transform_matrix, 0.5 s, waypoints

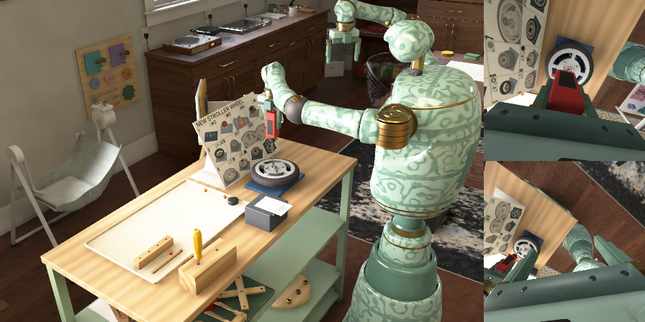R 408 -300 450, 0 0 -100, -74 -67 0, 110. L 565 16 250, 1 0 -100, -100 4 -1, 42. Base. Camera -261 1604 1050, 46 -75 -47, -86 -51 -3
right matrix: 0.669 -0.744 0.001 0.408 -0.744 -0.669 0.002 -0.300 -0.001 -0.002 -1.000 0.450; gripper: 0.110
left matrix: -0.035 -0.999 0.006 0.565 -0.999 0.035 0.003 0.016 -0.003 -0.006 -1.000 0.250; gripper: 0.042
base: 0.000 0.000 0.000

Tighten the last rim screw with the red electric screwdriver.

right matrix: 0.669 -0.744 0.000 0.408 -0.744 -0.669 0.001 -0.300 -0.001 -0.001 -1.000 0.449
left matrix: -0.146 -0.989 -0.002 0.570 -0.989 0.146 0.001 0.056 -0.001 0.002 -1.000 0.250; gripper: 0.032
